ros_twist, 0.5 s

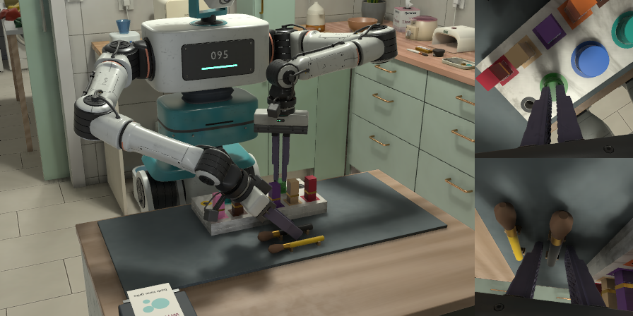R 547 17 27, 1 71 -71, -100 1 0, 33. L 372 73 80, 1 0 -100, -50 -86 0, 8. Base. Camera 1631 -549 698, -86 35 -38, 38 93 -1

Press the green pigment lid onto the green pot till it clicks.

right_twist: {linear: {x: 0.000, y: 0.000, z: 0.000}, angular: {x: 0.00, y: 0.00, z: 0.00}}
right_gripper: {position: 0.033}
left_twist: {linear: {x: 0.001, y: -0.001, z: -0.044}, angular: {x: 0.00, y: 0.00, z: 0.00}}
left_gripper: {position: 0.009}
cmd_vel: {linear: {x: 0.000, y: 0.000}, angular: {z: 0.000}}
